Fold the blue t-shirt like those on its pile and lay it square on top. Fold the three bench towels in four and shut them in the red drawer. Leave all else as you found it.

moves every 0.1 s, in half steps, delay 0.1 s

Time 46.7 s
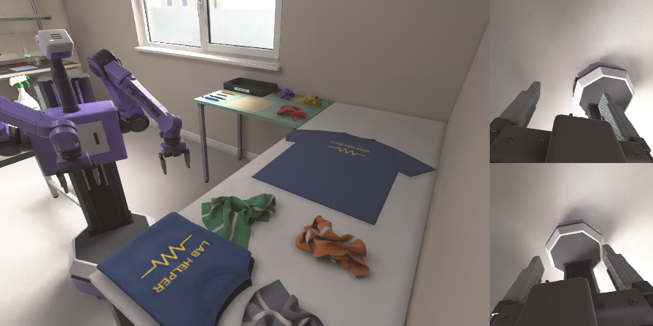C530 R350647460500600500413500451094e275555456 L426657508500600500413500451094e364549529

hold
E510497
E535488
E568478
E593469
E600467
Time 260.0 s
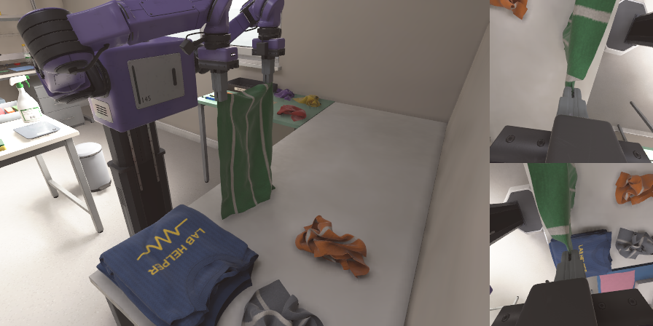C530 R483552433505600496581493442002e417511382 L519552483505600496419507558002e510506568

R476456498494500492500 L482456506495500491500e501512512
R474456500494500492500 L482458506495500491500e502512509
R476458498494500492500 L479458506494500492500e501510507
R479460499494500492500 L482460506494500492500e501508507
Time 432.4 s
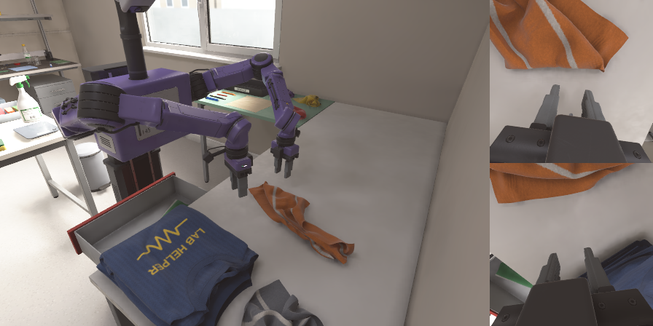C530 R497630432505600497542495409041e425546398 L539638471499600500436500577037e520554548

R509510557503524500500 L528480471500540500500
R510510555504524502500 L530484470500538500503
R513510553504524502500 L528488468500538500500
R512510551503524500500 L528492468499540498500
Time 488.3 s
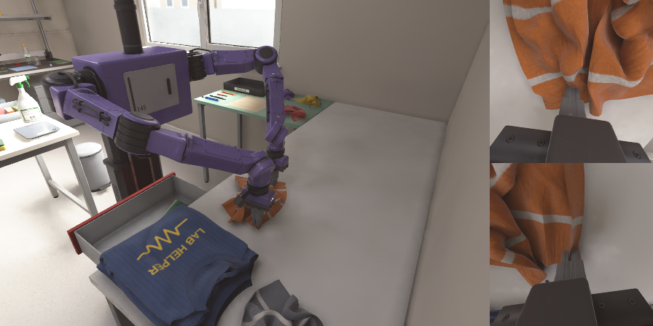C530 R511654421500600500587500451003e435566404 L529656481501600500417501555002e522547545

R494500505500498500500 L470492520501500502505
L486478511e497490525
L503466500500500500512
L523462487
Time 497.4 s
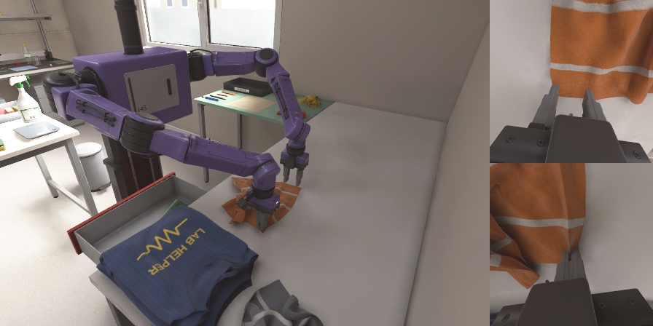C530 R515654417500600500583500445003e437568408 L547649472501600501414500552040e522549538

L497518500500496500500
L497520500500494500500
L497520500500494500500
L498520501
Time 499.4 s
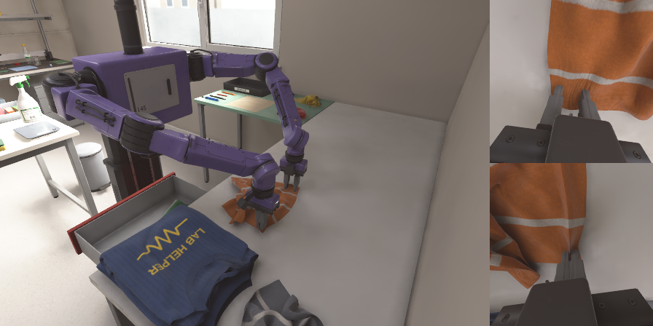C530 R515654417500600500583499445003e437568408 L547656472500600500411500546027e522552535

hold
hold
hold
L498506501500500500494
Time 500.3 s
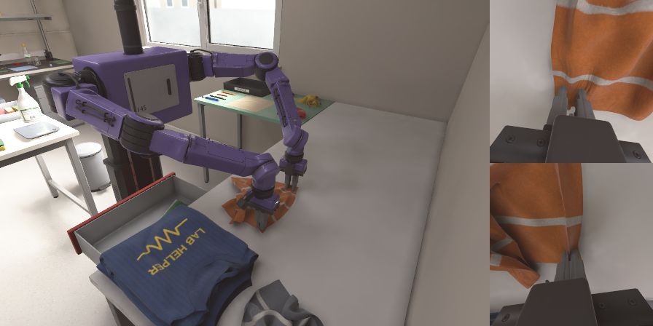C530 R515654417500600500583499445003e437568408 L547656472501600500411501546011e522552535

hold
hold
L500506500500500500497
L500506500500500500497
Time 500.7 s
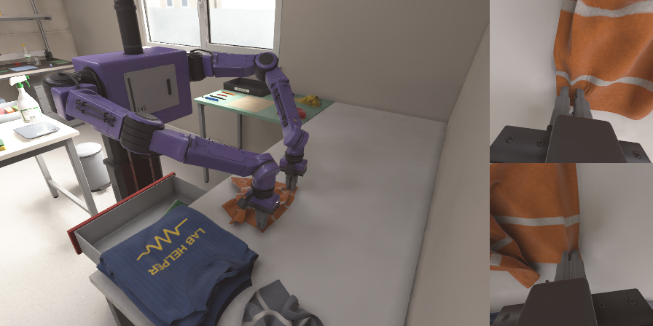C530 R515654417500600500583499445003e437568408 L547656472500600501411500546007e522552535

L500506503500500500495
hold
L500506503
hold
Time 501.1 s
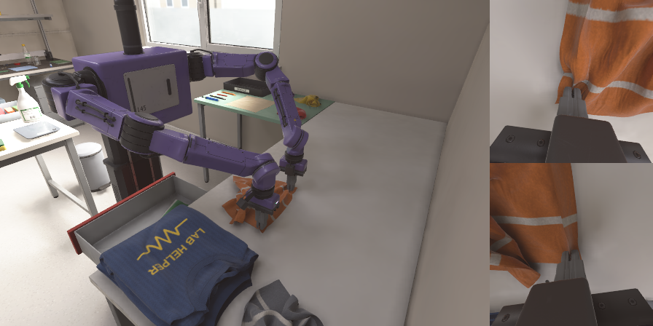C530 R515654417500600500583500445003e437568408 L547656472501600500411501546002e522552535

hold
hold
R500490500 L500494500
R500478500 L502480499501504502500
R497462500 L502456496500506500500e501486514
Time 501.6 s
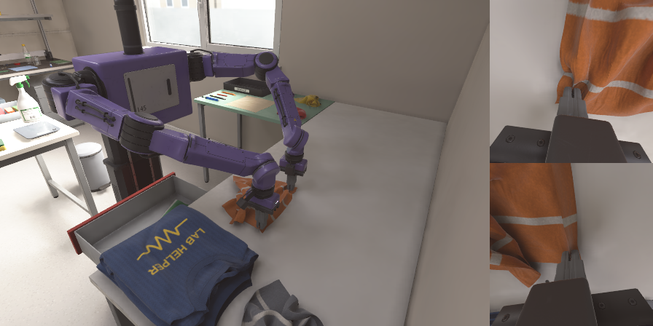C530 R515653417501600500583499445003e437567407 L547655472500600501411500546002e522551535

R493448501501498502500 L501434492500510500500
R490430497 L501416489500512500500
R492418496e486454473 L503406488500512500500
R494412492e485452474 L503402485501510502500
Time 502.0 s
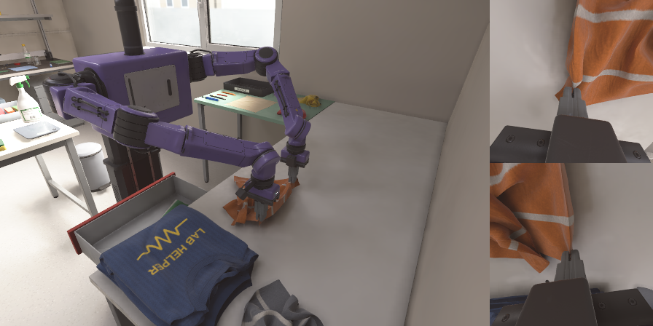C530 R514641416500600500584500446003e435560402 L547642470501600500415500552002e522545539

R495408491e483452475 L504400482
R495404486500502500500e486450478 L504400482501504502500
R495402486500504500500e485452481 L504402482500504500500
R496400485 L502400480
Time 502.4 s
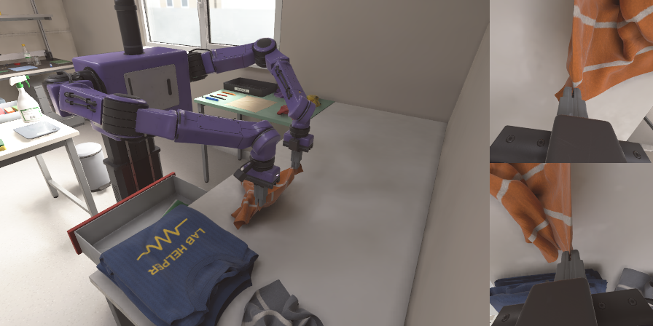C530 R513624414501600500583500445003e432551398 L548624467500600500417500555002e521537540

R496400485500504500500 L502402480500504500500
R498398484501504502500 L504400479
R497398482 L505402481500504500500e489466493
R498398484501504502500 L504400482e489468493
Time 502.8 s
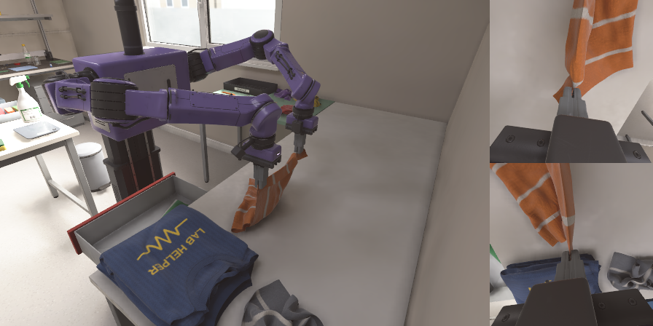C530 R512606411500600500582500443003e430541397 L549606464500600500418500557002e519530539

R499400486 L503400485e488466491
R500400487 L502400486e487466490
R499400486 L502400486500502500500
R500400487e499464516 L502400486
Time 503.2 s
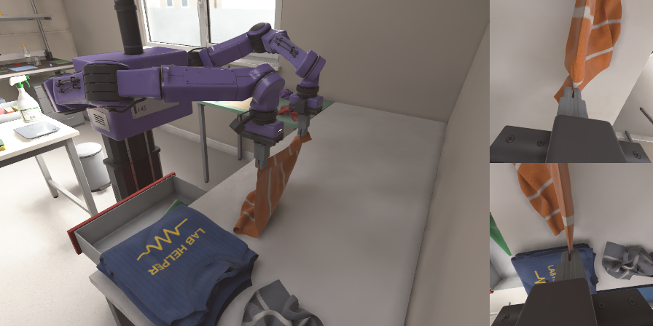C530 R512588409500600501581500442003e429533398 L549588461501600500418500558002e516524538

R500400487e502466519 L503402488
R503400488e508470527 L503400488
R503402488 L503402488
R503410488 L503408490
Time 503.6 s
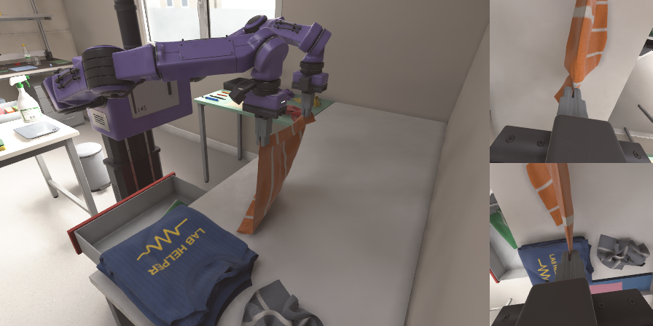C530 R513568406500600501581501442003e429527402 L550568458500600500418500558002e513518534

R503420490 L501420492
R502436493 L502436493
R502454496 L502454496
R500474497 L500474497
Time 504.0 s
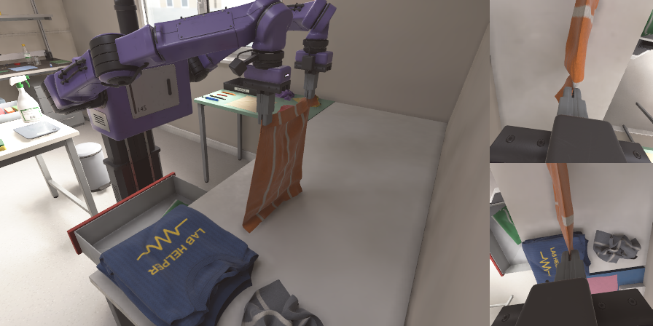C530 R513558405500600501581500442003e432523409 L550558457500600500418500558002e510514530

hold
hold
L500500500
hold
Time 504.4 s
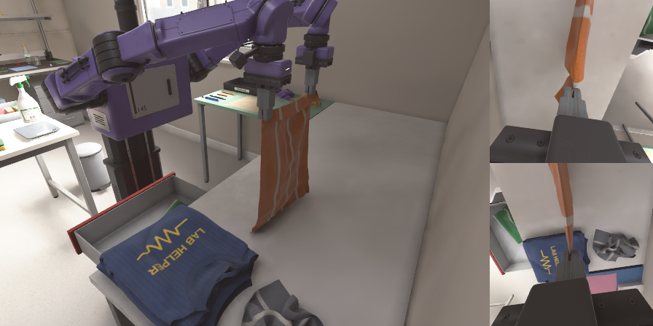C530 R513557405500600501582500442003e432523409 L550557457500600500418500558002e510513530

R500500500
R500494500 L500494500
R500480500e500484500 L500480500e503486498
R500462500e499464498 L500462500e503468498
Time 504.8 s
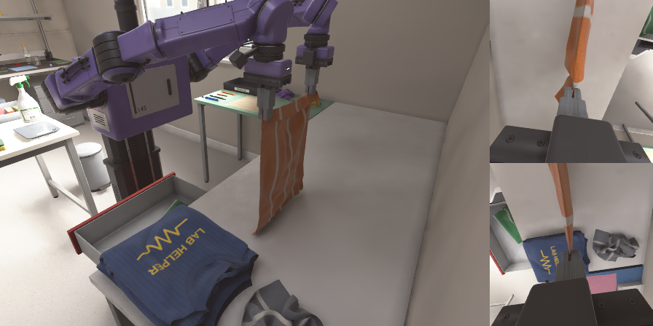C530 R513556405500600501582501442003e432523410 L551556457500600500418500558002e509513529

R500448500e499450498 L498448501e502452499
R498444501e500448500 L498444501e499448498
R498450501e499450498 L498450501e499450498
R500466500e498460494 L500466500e502460499
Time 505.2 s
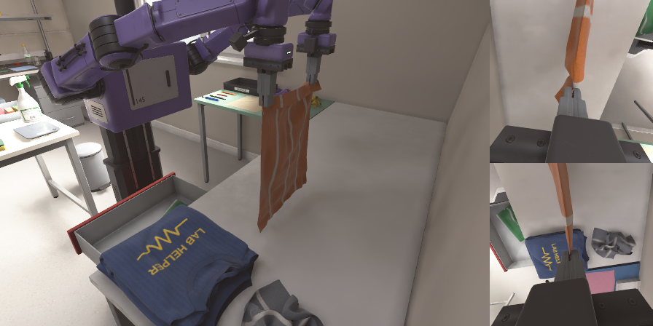C530 R513546405500600501582500442003e432514410 L550546457500600500418500558002e510504529

Le503480500
hold
R500500500
hold
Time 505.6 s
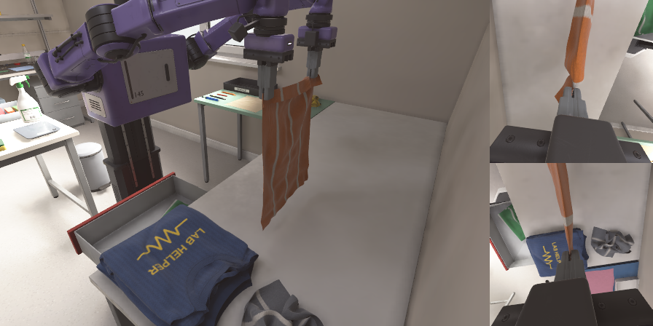C530 R513544405500600501581500442003e432511409 L551545457500600500418500558002e510502530

hold
hold
hold
hold
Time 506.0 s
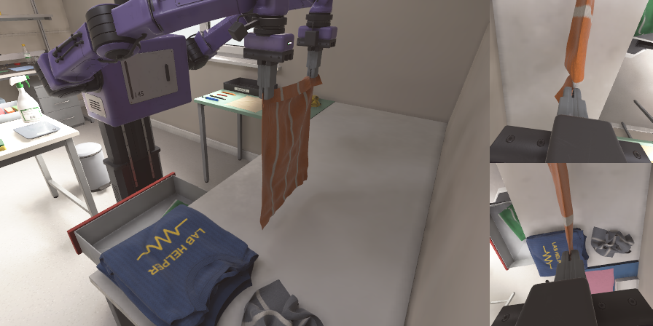C530 R513544405500600501581500442003e432511409 L550544457501600500418500558002e510502530

hold
hold
hold
hold
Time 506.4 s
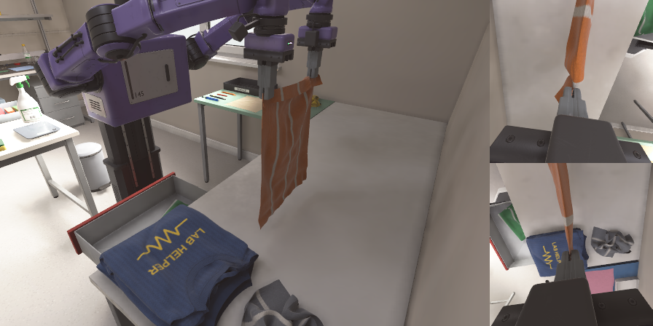C530 R513544405500600501581500442003e432511409 L551544457500600500418500558002e510502530

hold
hold
hold
hold
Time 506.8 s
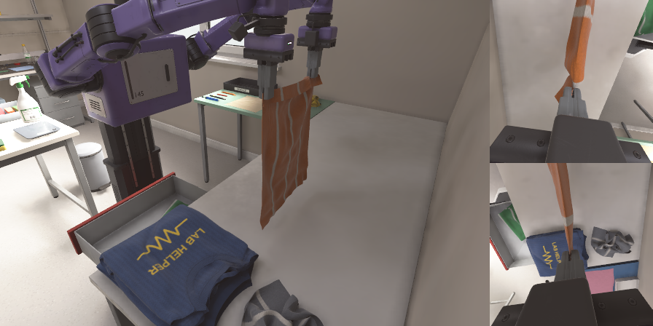C530 R513544405500600501581500442003e432511409 L551544457500600500418500558002e510502530

R505506496 L505504496
R509512493 L511512494
R517522489497500500500 L515522491
R517530489 L517530489
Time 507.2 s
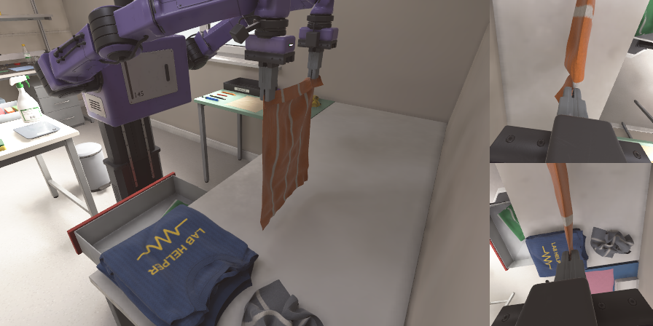C530 R515547404500600500582500442003e434513411 L552547456500600500418500558002e510503528

R509536495 L509536495
R497538502 L496538505
R473538518 L473538521
R452536532 L450536534
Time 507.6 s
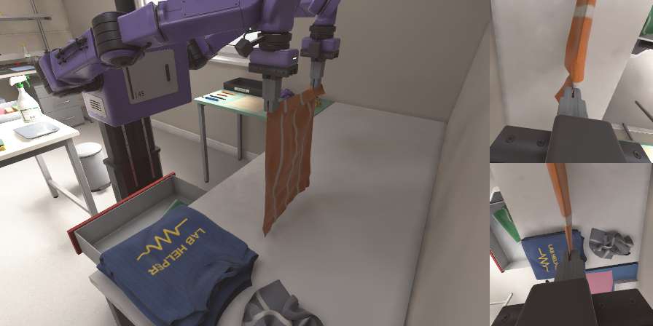C530 R515553404500600499582500442003e432514407 L552553457501600500418500558002e512504530

R438536543e436486428 L438534543
R433538547e441492437 L434536546
R437542546e450498448 L437540546e506508566
R442546543e455498459 L442546543
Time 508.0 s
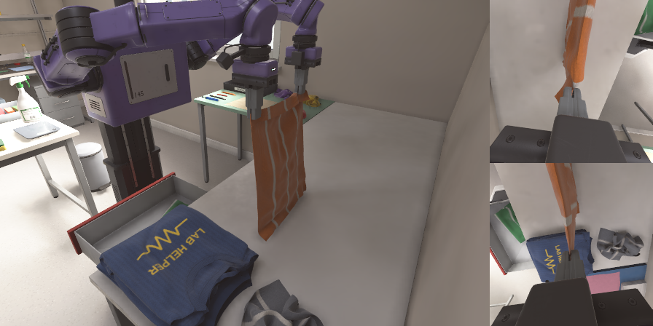C530 R504560412501600499582499442003e421512395 L541560464501600500418501558002e512504543

R443550541e463502465 L443550541
R443552541e465506469 L443554541
R441554541 L442554543
R441554541 L442554540501500502500
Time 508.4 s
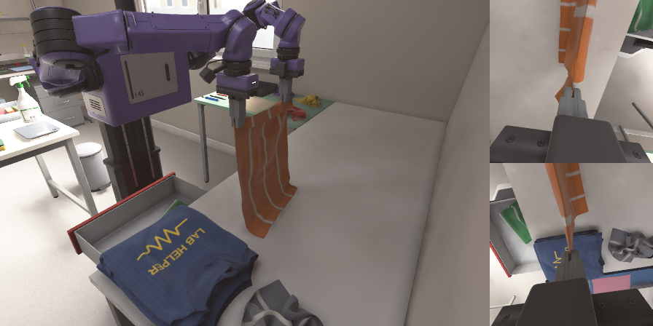C530 R494569419500600499581499442003e415512389 L531569472501600500418501558002e513507553

R442556540502500503500 L445556540504500505500
R447558539504502505500 L447558539505500506500
R448562538506502508500e489522483 L447560539505500509500
R448564538506500508500e492526483 L448562538503500508500
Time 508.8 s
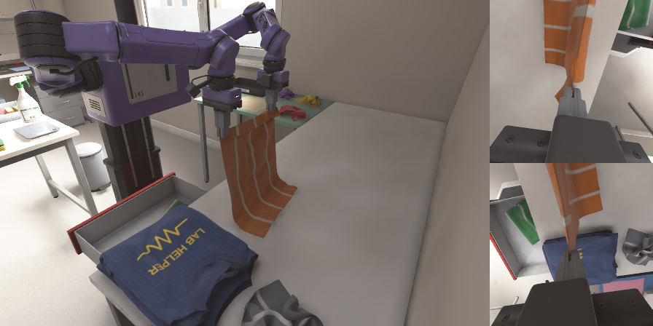C530 R484580426498600501581502442003e411514386 L521579479498600502418497558002e513510560

R448564538506500508500e493526485 L447562539505500506500
R448562538505500506500e496522488 L448562538505500506500
R450560536505500506500e497522490 L448560538506500508500
R450558536505500506500e498522491 L450558536506500508500
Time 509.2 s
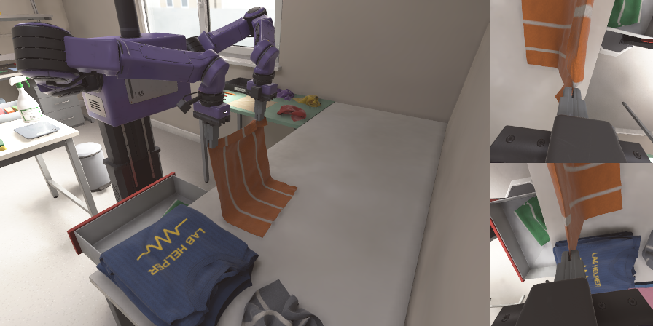C530 R475591433494600504581507442003e410519383 L512591485494600504419492558002e513514564

R450556534506500508500e499524493 L450556536506500508500
R450554534506500508500e504526495 L451552535506500508500
R455548533506500508500 L455546533506502508500
R461540528506500508500 L461540528506502508500
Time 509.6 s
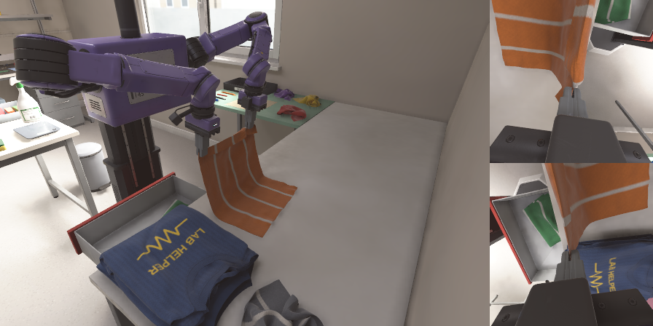C530 R466601439490599507581513442003e410523382 L503600492489599508419486557002e514518566

R469530522 L469530522
R478520514504500505500 L478522514504500505500
R489512509 L486510508e502512506
Le502510506
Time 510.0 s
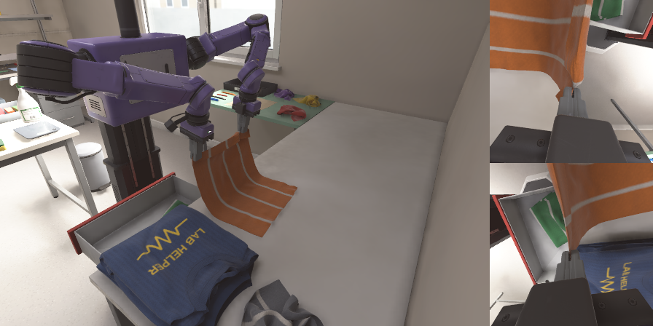C530 R461605442487599510580517443003e411525382 L498605495486598511420482557002e514520566

L498500501
hold
hold
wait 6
R509502495499500498500 L508502497499498498500
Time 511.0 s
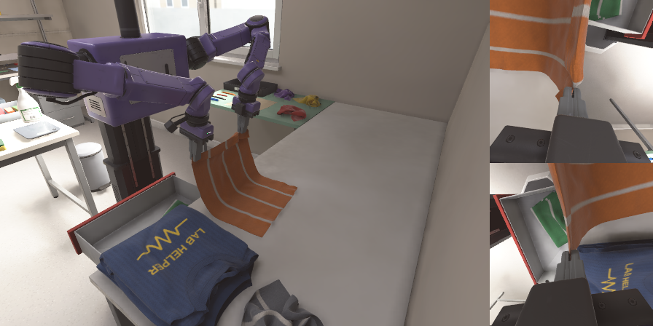C530 R461606442486599510580517443003e411525382 L498605495486598511420482557002e515520567

R520504490498498497500 L518504491498498497500
R534508481496498495500 L532510485496498495500
R546512474495498494500e514514505 L541514478494498492500
R558520467493496491500e518520507 L550520474493496491500
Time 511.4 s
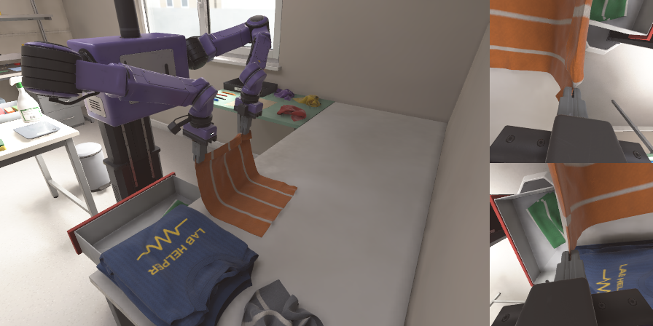C530 R466607439489599508581514443003e413526383 L503606493488599509419486556002e515521566

R565526463491496489500e522524508 L555524470491496489500
R565532463491496489500e522528508 L557530469493496491500
R563536464494496489500 L555536470493496491500
R560542466497496492500 L552544470494496492500
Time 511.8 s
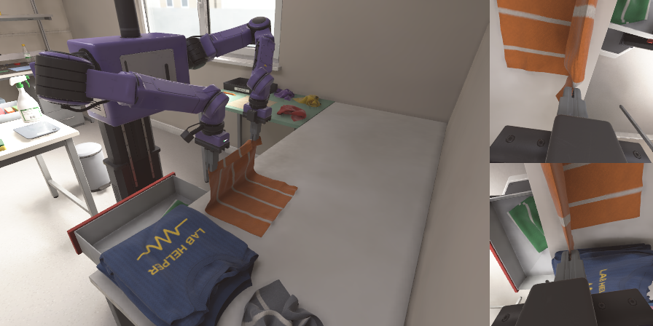C530 R478612433494600503583506445003e417531384 L513611487494600504417493555002e517522562

R557548466497496492500 L552550470495496494500
R555554467 L550556469498498494500
R551560468495498494500 L546558472498498494500
R550562469495498494500e522546516 L543560474495498494500e513532465
